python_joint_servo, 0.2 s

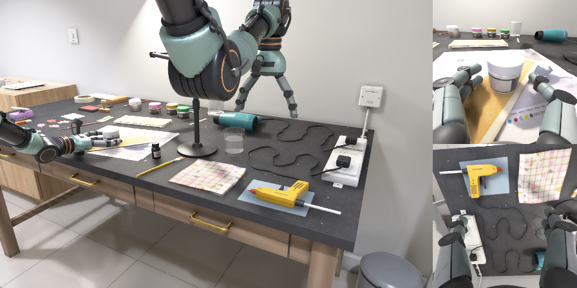R joints 27 0 87 0 -114 -90, 544 -238 208, 0 0 -100, 0 100 0, 126, tips 0 -75 146, 12 74 147, -12 74 147. L joints -3 14 49 -12 36 113, 525 347 30, 98 -10 -17, -10 -100 0, 80, tips 0 51 145, 12 -47 146, -12 -47 146. Torso joints 826. Camera -186 -492 406, 82 45 -36, 48 -88 0
right.servo_j([0.468, 0.000, 1.520, -0.001, -1.988, -1.571])
right.gripper.move(0.126)
right.move_thumb(0.000, -0.075, 0.146)
right.move_index(0.012, 0.074, 0.147)
right.move_middle(-0.012, 0.074, 0.147)
left.servo_j([-0.044, 0.241, 0.851, -0.207, 0.636, 1.967])
left.gripper.move(0.080)
left.move_thumb(0.000, 0.051, 0.145)
left.move_index(0.012, -0.047, 0.146)
left.move_middle(-0.012, -0.047, 0.146)
torso.move(0.826)

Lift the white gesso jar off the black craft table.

left.servo_j([-0.022, 0.237, 0.828, -0.217, 0.635, 1.970])
left.gripper.move(0.067)
left.move_thumb(0.000, 0.039, 0.145)
left.move_index(0.012, -0.038, 0.146)
left.move_middle(-0.012, -0.038, 0.146)
